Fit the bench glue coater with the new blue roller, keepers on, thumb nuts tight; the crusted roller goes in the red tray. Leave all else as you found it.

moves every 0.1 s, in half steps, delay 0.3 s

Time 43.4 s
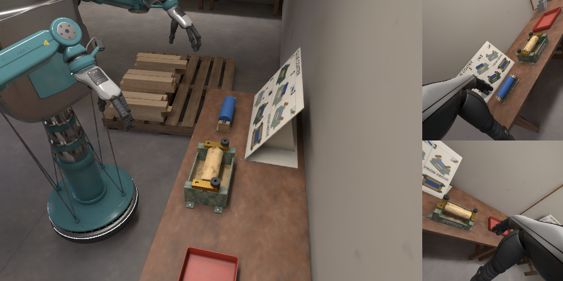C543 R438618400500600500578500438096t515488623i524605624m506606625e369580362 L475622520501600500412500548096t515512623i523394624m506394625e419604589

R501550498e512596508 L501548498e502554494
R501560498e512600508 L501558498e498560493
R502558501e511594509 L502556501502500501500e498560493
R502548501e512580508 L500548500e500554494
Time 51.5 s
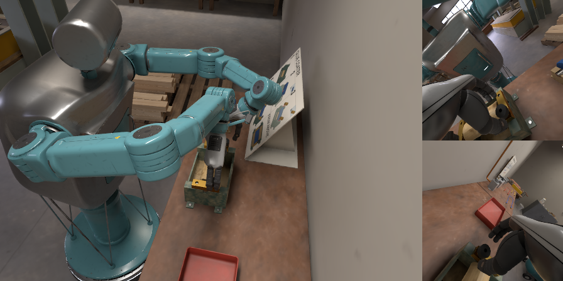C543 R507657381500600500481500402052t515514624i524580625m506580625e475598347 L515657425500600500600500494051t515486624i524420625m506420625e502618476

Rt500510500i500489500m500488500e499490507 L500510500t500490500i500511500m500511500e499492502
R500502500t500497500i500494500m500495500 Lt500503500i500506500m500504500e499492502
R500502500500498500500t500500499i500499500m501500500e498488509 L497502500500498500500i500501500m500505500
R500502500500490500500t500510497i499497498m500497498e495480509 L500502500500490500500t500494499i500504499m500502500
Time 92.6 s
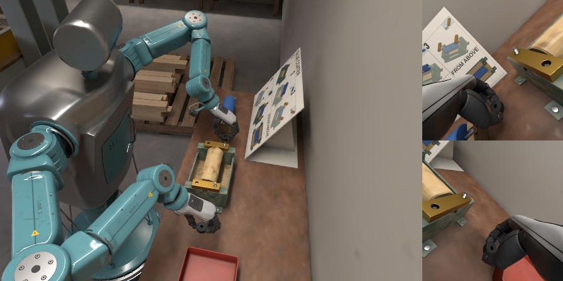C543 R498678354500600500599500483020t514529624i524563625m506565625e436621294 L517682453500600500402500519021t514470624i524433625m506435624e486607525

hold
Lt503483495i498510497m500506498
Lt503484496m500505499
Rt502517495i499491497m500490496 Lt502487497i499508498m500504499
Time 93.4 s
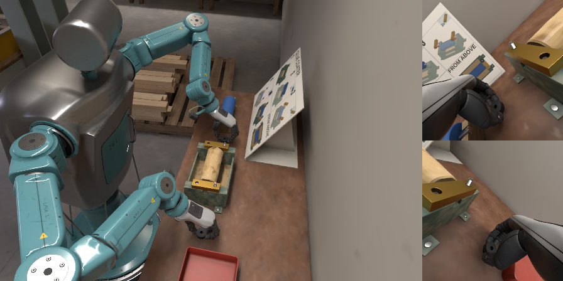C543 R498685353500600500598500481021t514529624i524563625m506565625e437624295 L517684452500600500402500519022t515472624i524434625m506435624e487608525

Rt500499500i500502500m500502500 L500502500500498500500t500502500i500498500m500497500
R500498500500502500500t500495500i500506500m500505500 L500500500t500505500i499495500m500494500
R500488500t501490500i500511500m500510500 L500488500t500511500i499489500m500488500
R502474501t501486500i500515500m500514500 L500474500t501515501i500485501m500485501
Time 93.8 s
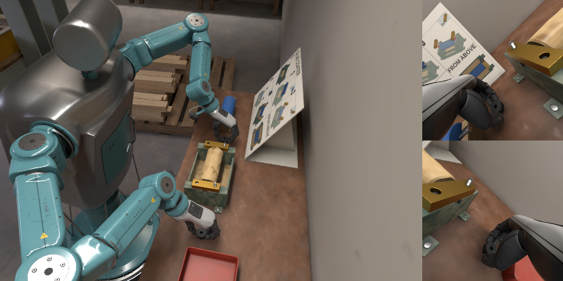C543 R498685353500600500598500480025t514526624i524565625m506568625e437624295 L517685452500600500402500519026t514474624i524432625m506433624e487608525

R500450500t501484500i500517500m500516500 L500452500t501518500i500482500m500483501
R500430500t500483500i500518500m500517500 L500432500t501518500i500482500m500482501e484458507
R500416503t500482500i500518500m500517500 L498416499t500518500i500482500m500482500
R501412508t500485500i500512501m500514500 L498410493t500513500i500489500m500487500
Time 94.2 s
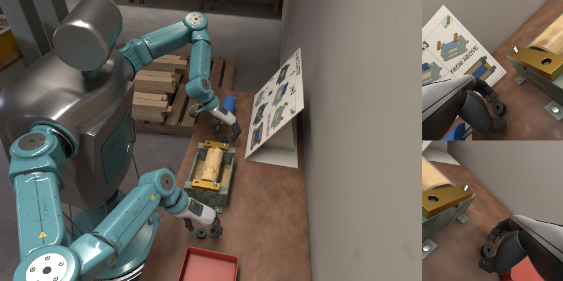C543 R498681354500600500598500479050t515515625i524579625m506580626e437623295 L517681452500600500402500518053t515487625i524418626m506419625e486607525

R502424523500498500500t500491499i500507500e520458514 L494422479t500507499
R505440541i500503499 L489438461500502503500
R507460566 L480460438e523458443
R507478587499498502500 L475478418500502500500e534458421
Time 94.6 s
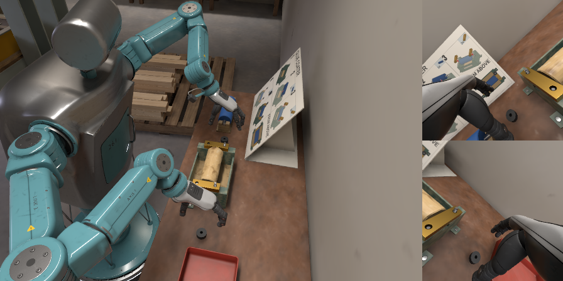C543 R498664355500600500598500479092t515494624i524601626m506600626e437616295 L516664451501600500402501518094t515508624i524397625m506399626e483599527

R507500596 L473498408
R507514596 L473514411
R506532573 L479532435
R505544541 L489544464
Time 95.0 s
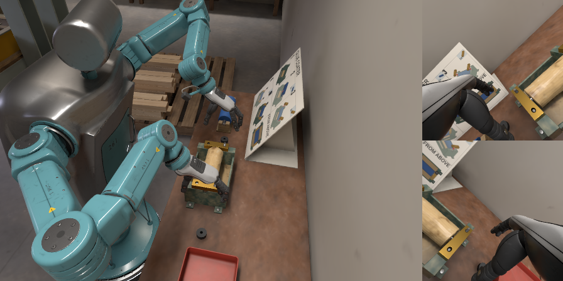C543 R499656370500600500598500481093t515492624i524598627m506602626e449609303 L512656438500600500402500519096t515508624i524398625m506398626e487590516

R501544517e514518512 L496544486
R499538504 L498538496
R500522500 L500524500
hold
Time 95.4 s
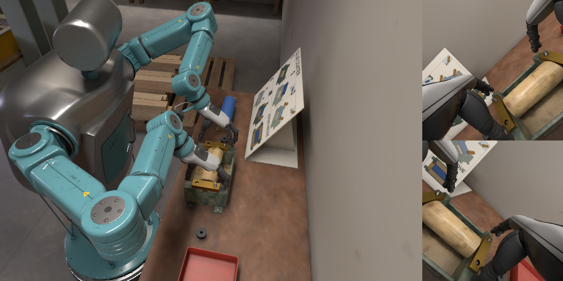C543 R500663382499600500598501481093t515492624i524598627m506602626e462611315 L508663426500600500402500519096t515509624i524398625m506398626e494591500

R498502499
Ri500505498
hold
Rt500507500i500506498m500496499 Lt500493501i500503500m500504500
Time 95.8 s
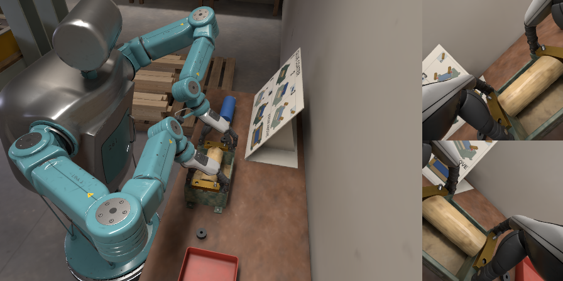C543 R500667383500600500598500481094t515492624i524598627m506602626e463613315 L509667426500600500402500519096t515509624i524398625m506398626e495594498

Rt500512501m500491500 L499500502t500488501i500509500m500510500
Rt500506501i500504499m500489500 Lt500489500i500509499m500511499
R502500501t500505500m500495500 Lt500497499i500500499m500504499
Rt500507501i500499501m500498500 L500498500t500495501m500502500
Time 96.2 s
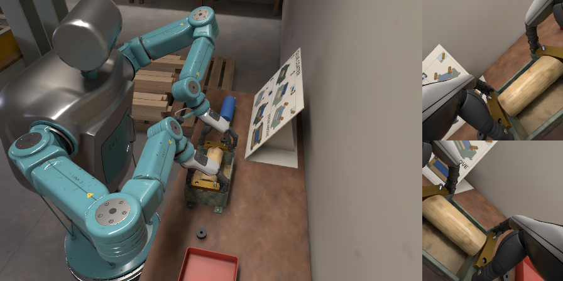C543 R500667382500600500598500481089t515496624i523600626m506600625e462613315 L508667426500600500402500519089t515505625i524401626m506400626e495594499

Rt501527500i500489503m500490500 Lt501476501i499507502m500510500
R500500500t503543495i499480504m500480498 Lt502458497i499518503m500520499
Rt503547492i499479503m500475497 Lt502454493i499521502m500524497
R501494498 L500492500t502454492i499522501m499526496e494486498
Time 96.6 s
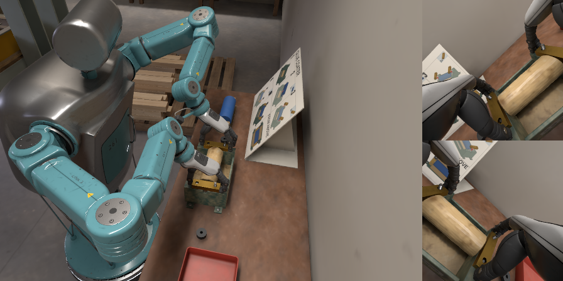C543 R500667383500600500598500481083t515501625i523601626m506596625e463613315 L508667426500600500402500519081t515500625i524403626m506404625e495594499

R501478498t503547491 L500478500i499522501e492480506
R503462500 L500462500e489480509
R502448501 L500452500e487476510
R501450493 L502452507e483474514
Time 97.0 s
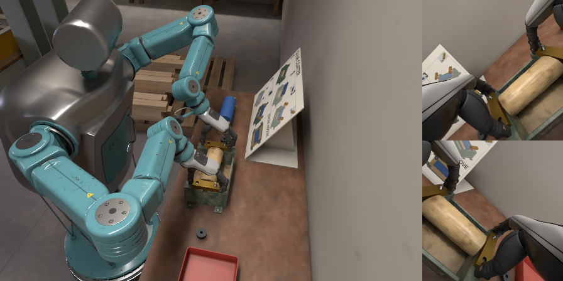C543 R500667383499600500598501481078t515503625i524597627m507595625e463613315 L508667426500600500402500519077t515497625i524404627m506405625e495593499

R498458475 L506458524
R492474457 L508474543
R489492443 L509494557
R489518443 L511520557
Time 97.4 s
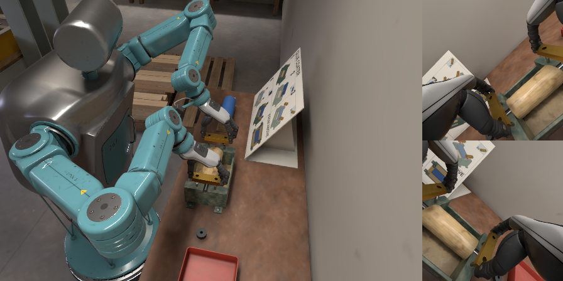C543 R500658381500600500598500481078t515503625i524597627m507596625e461608315 L509657427500600500402500519077t515497625i524404626m506405625e492588501

R491546455e463526463 L509546545
R495574475e480534477 L505574528
R498596490e497550492 L502596513
R500600497e504556498 L500602503
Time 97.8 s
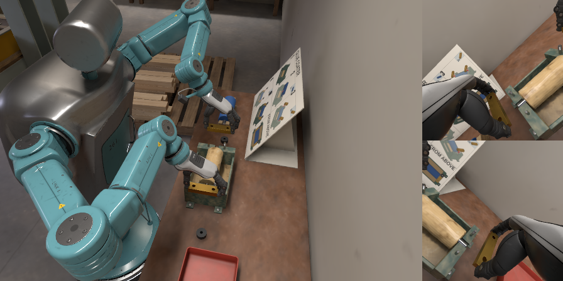C543 R498658370500600500598500481078t515503625i524597627m507596625e453609306 L511658438500600500402500519077t515497625i524404626m506405625e488590513

R498588499e504550501 L500590500
R500566500e502536501 L498566499
R499542502e502526504 L498540499
R499522502e500514500 L500522500
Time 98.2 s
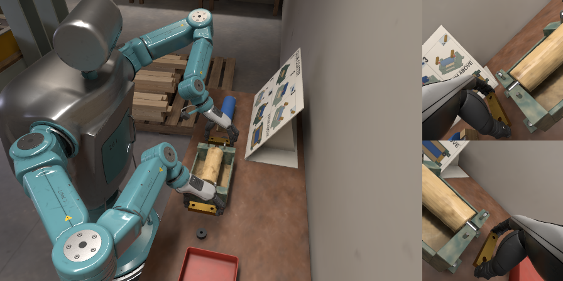C543 R498678368499600500598501481078t515503625i524597627m507596625e451619303 L511678440499600500402499519077t515497625i524404627m506405625e492601514

R498510499e498504499
Re498498499
R500500500
R500500500500500500500
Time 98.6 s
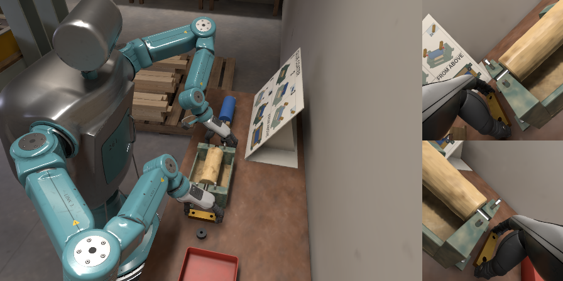C543 R497686368500600500598500481078t515503625i524597627m507596625e451625304 L511686440500600500402500519077t515497625i524404627m506405625e494607512

R500502500t502537495i499484502m499479498 L500500500t501463495i499517501m500521498
Rt500514500i500494501m500492500 Lt500486500i500506501m500508500
R500502500500498500500t500499500i500501500m500501500 Lt500501500i500499500m500499500
Rt500499500i500502500 L498500499500498500500i500499500
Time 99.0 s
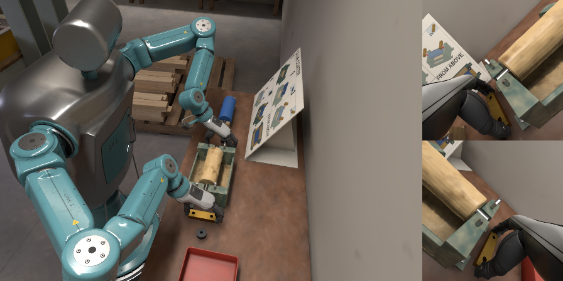C543 R497686368500600500598500481078t515503625i524597627m507596625e451625304 L511686440500600500402500519077t515497625i524404626m506405625e494607512

Rt500499500m500502500 Lt500501500i500498500m500498500
Rt500499500m500502500 L500500500500498500500t500501500i500498500m500498500
R498498499500498500500t500498500m500503500 L500498500t500502501i500498500m500497500
R498488499 L500486500
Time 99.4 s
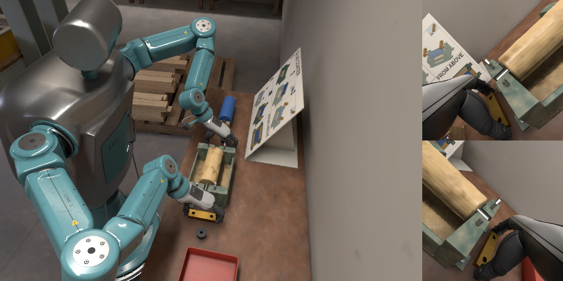C543 R498686368500600500598500482083t515500625i524600626m507597625e451625303 L511686440500600500402500518082t515500625i524402626m506403625e495607511

R500474500 L500470500t500503500m500498500
R502450501 L500448503t500503499e487462510
R500428500t500496500i500504499m500501500 L500428506t500504499m500499500e480450511
R499412502t500495500i500506498e497448497 L502422513
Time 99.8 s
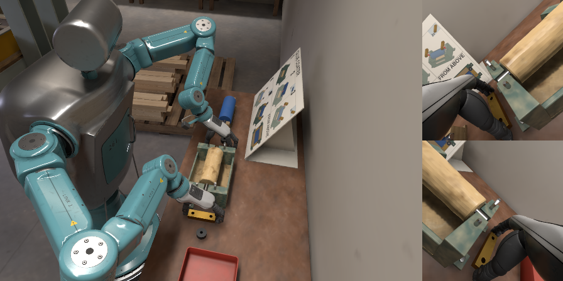C543 R497685368500600500598500483086t515498625i524598627m507600625e450624303 L511684440500600500402500518088t515503626i524400626m506400625e494607511

R500410503i500506498e499446504 L505430525t500502499i500499499
R503418515t500498500i500503499 L509442545
R507436529500502500500i500502499 L510458562t500501500
R511456552i500501500 L516474580500502500500
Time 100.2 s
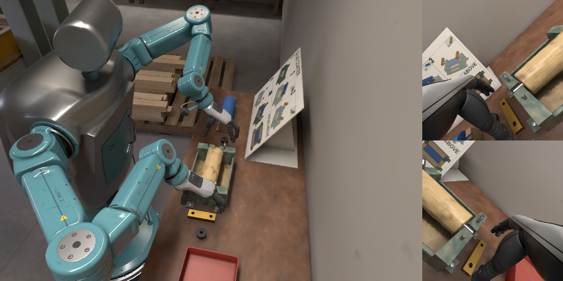C543 R497669368500600500598500483092t515493625i524600626m507601625e450617302 L512670442500600500402500518092t515507625i524400626m506399625e490598515

R515468571 L519488595
R518482592e570478584 L521496610
R520494606e571478598 L522498619
R520506606500502500500 L522502619
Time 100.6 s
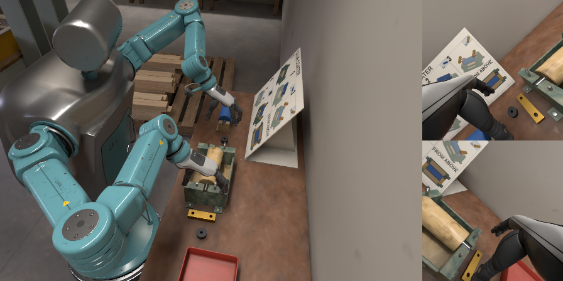C543 R499657376500600500598500482093t515492624i523600626m507601625e454609307 L514662456500600500402500518092t515508624i523403627m506399625e480597530

R517514594 L520508609502502501500
R512526566 L515518581
R507532535 L510524550
R504524514 L505520525
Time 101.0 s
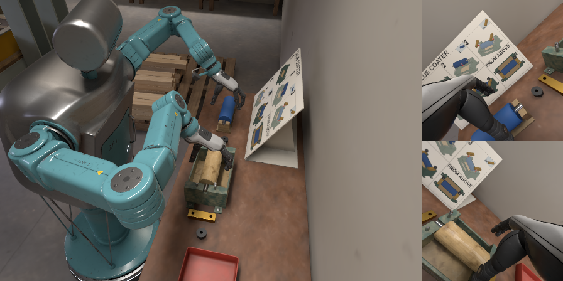C543 R503656397500600500598500481094t515492624i523601626m507601625e469605326 L519662480500600499402500519091t515508624i523403627m506399625e460609548

hold
R500502500
hold
hold
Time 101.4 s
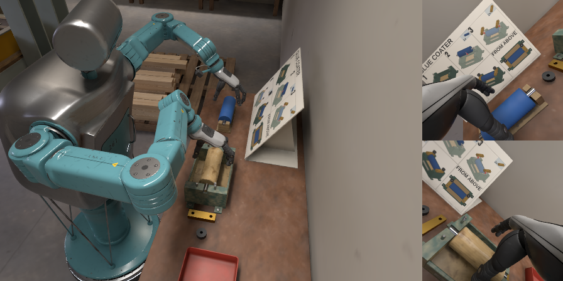C543 R505661404500600500598500481094t515492624i523601626m507601625e474608336 L521666490499600500402499519091t515507624i523403627m506399625e451617552

R500522500t500504500i500497500m500495500 L500524500t500496500i500498499m500505500
R500542500t500510500i500492500m500490500 L500546500498500499500t500490500i500503499m500511500
R500548500t500511500i500490500m500488500 L502552501t500489500i500504498m500512500
R500540500t500510500i500491500m500488500e503516503 L500546500t500490500i501504498m500512500
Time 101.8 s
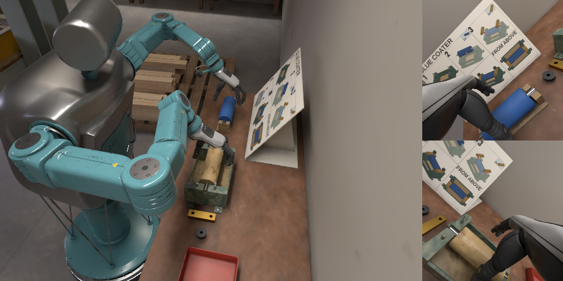C543 R505662404500600500598500481094t515493624i523601626m507601625e474608336 L521666490500600500402500519091t515507624i523403627m506399625e451617552

R500534500t500510500i500491500m500488500 L500538500t500490500i501506499m500512500
R500526500t500510500i500491500m500488500 L500530500t500490500i500511500m500512500
R500516500t500510500i500492500m500488500 L499518502t500491500i500512500m500512500
Rt500509500i500491500m500488500 Lt500491500i500511500m500512500
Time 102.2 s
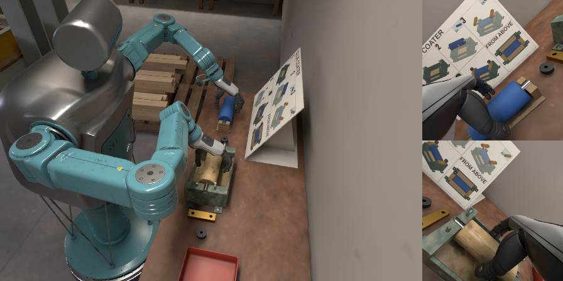C543 R504671404500600500598500481067t515505625i523589626m507586625e475613336 L521677490500600500402500519068t515494625i524409625m506414625e451618552

Rt500504500i500489500m500500499 Lt500491500i500512500m500499500
Rt500497499i500487499m500502499 Lt500502500i500505500m500502499
Rt501515497i500493498m499489497 Lt501485497i499507498m500511496
R497498500t503534491i499486496m499480494 L500498500t503467491i498515497m499520494
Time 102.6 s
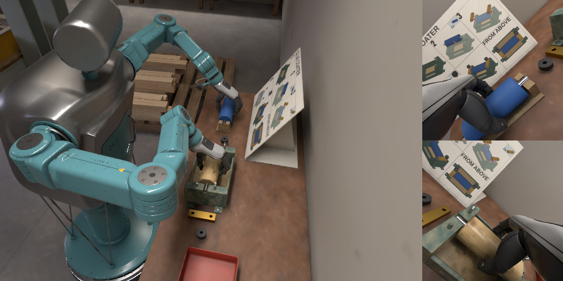C543 R505674404500600500598500481048t515514625i523578626m507576626e475615336 L521680490500600499402500520048t515485625i524422626m506423627e452619552

R497488500t504547484i498480494m499476492 L498488499t505455483i498522494m499525491
R499474502 L500476500t504457484
R500456500t504545484i497477494m499474491 L500462500t504455483i498524494m499527490
R500446497m499474490 L498450499t504456483
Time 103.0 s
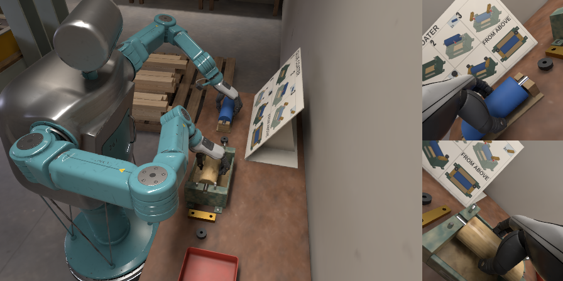C543 R504674404500600500598500481044t515516624i524575625m506575625e475615336 L521680490500600500402500519045t515483624i524423625m506424625e452619552

R501436493i498477493 L498436493
R499436483e487464484 L498428487
R497446458e475466458 L497432476
R496462431e464480435 L493440465
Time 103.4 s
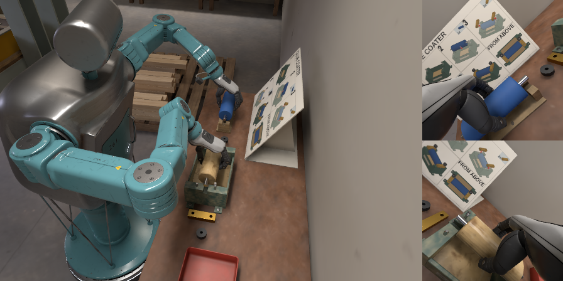C543 R504665404500600500598500481043t515517624i523574625m507574626e474612336 L520672490500600499402500519044t515483624i524423625m506424626e451618553

R495478404e449496415 L489452451
R496488388e433504397 L488464440
R494494379e418510396 L486478427
R494496379e410514405 L485486416
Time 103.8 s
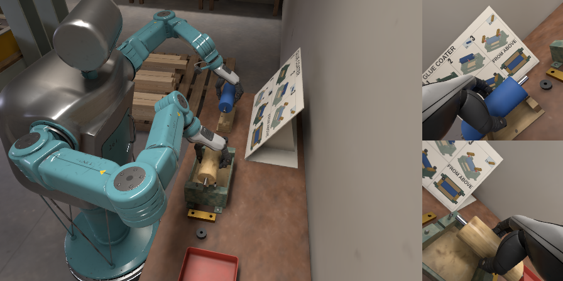C543 R504656393500600500598500481043t515516624i524574625m507574625e470606327 L520659484500600499402500519044t515483624i524423625m506424626e454614551

R494498379e403516414 L483494403
R494498379e398518426 L480498394e585458423
R495498377e396518437 L479498390e585458407
R494496379e397518448 L477498388500500500500e579458399
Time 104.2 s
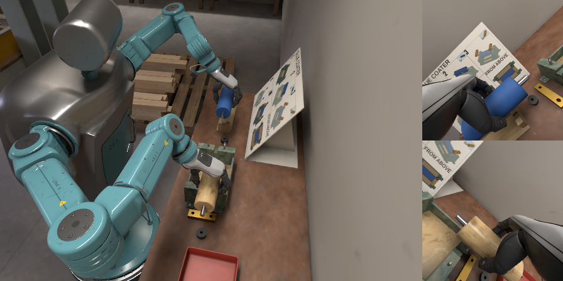C543 R503655368500600500598500481043t515516624i524574625m507574625e453608306 L517655469500600500402500519044t515483624i524423625m506424626e465605544

R494496379e400518459 L479496390e569460388
R494496379e407518470 L479498390e559468385
R495498383e418516479 L479496390e548474383
R494502390e432514487 L477498391e539482381
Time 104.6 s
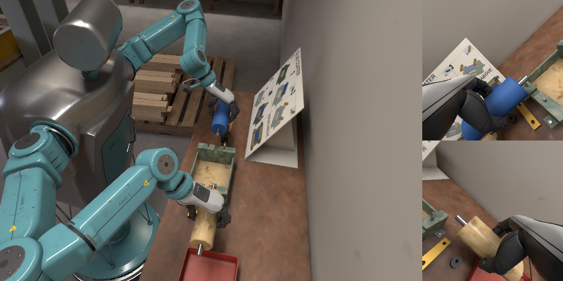C543 R502655343500600500598500481043t515516624i524574625m507574625e431612293 L512655445500600500402500519044t515483624i524423625m506424626e482596526

R494510405 L479498392e526484380
R494522421 L479502395e518492384
R495538441 L482512411e512504400
R498550456 L486522433e508512423
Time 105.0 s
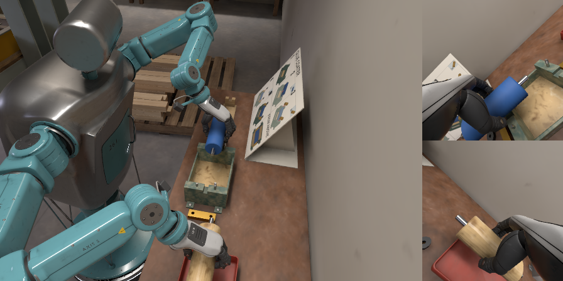C543 R500656318500600500598500481043t515516624i524574625m507574625e414615288 L508655422500600500402500519044t515483624i524423625m506424626e493590501

R500554476t505545483i497478494 L493530462e508516454
R498548490e496504499 L497532485e507518477
R498530499e502506501 L500522497t503456483e502514491
R500506500498502499500
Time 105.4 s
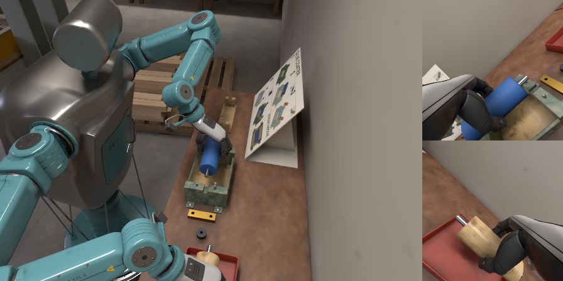C543 R500665307500600500598500481043t515516624i524574625m507574625e407618287 L505659405500600500402500519044t515483624i524423625m506424626e496591480

hold
hold
hold
R500516503 L500508503
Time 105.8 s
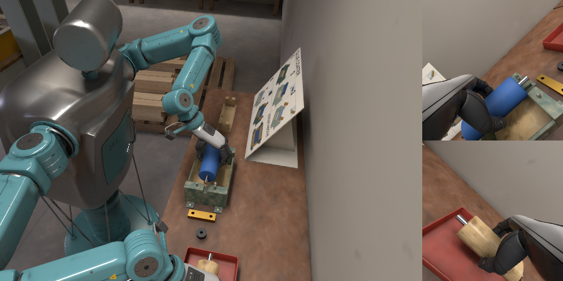C543 R500671306500600500598500480043t516517624i524574625m507574626e406619287 L505663404500600500402500519044t515483624i524424625m506424626e497593477

R502534504 L502518504
R502542504 L502530504499500502500
R502534501 L500534503
R498526499 L499530502
